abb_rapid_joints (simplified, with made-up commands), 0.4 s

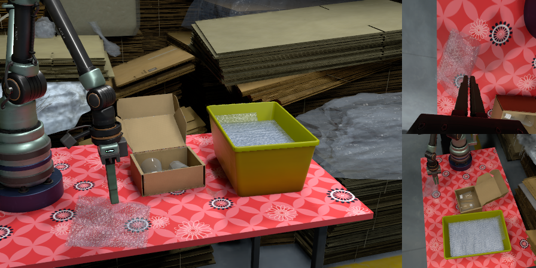R joints 43 6 144 27 -46, 203 -190 69, 5 -4 -100, -5 100 -5, 4. Camera 143 -1169 605, 24 90 -37, 97 -26 0
MoveAbsJ [43.1,5.7,143.8,26.9,-46.2], v10, fine, tool0;
g_MoveTo 3.6;

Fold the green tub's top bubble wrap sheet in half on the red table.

MoveAbsJ [36.4,10.8,144.3,27.4,-39.4], v150, fine, tool0;
g_MoveTo 5.7;
